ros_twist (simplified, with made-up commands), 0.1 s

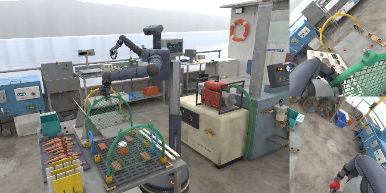R 500 -319 575, 0 0 -100, 100 9 0, 5, tips 15 33 124, 15 61 125, 7 45 64, -10 41 58, -22 41 52. L 439 428 357, 2 -3 -100, -41 91 -3, 0, tips 18 -50 121, 22 -65 128, 4 -60 128, -10 -40 66, -21 -39 60. Base. Camera 115 1934 829, 3 -96 -29, -100 -2 -3

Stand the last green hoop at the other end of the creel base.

right_twist: {linear: {x: 0.000, y: 0.000, z: 0.000}, angular: {x: 0.00, y: 0.00, z: 0.00}}
right_gripper: {position: 0.000}
right_thumb: {thumb_x: 0.000, thumb_y: 0.000, thumb_z: 0.000}
right_index: {index_x: 0.000, index_y: 0.000, index_z: 0.000}
right_middle: {middle_x: 0.000, middle_y: 0.000, middle_z: 0.000}
right_ring: {ring_x: 0.000, ring_y: 0.000, ring_z: 0.000}
right_little: {little_x: 0.000, little_y: 0.000, little_z: 0.000}
left_twist: {linear: {x: -0.003, y: 0.009, z: -0.063}, angular: {x: 0.00, y: -0.01, z: -0.06}}
left_gripper: {position: 0.001}
left_thumb: {thumb_x: 0.000, thumb_y: 0.000, thumb_z: 0.000}
left_index: {index_x: 0.000, index_y: 0.000, index_z: 0.000}
left_middle: {middle_x: 0.000, middle_y: 0.000, middle_z: 0.000}
left_ring: {ring_x: 0.000, ring_y: 0.000, ring_z: 0.000}
left_little: {little_x: 0.000, little_y: 0.000, little_z: 0.000}
cmd_vel: {linear: {x: 0.000, y: 0.000}, angular: {z: 0.00}}
